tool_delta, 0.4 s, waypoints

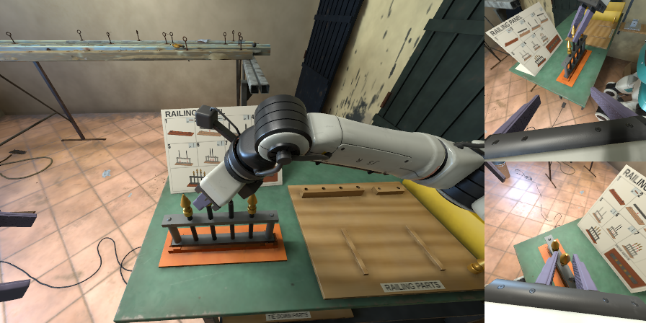R -79 319 274, -48 82 31, 55 0 84, 36. L -353 296 144, 56 71 43, 61 0 -79, 128. Base. Camera 527, 0 63 78, 100 0 0

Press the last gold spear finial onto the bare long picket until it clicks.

R506499481 L500500500 B500500500
